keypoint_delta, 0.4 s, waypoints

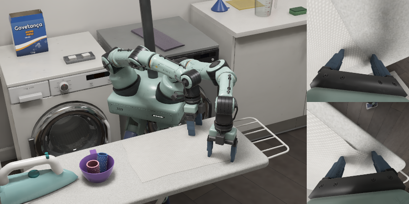R 143 1109 1729, 9 99 -6, 40 2 92, 80. L 227 1110 1528, -2 100 0, 92 2 -38, 80. Camera 2002, -1 49 87, 100 3 0

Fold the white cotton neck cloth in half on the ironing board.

R497504492509501525488501472 L492504502473500513524500492
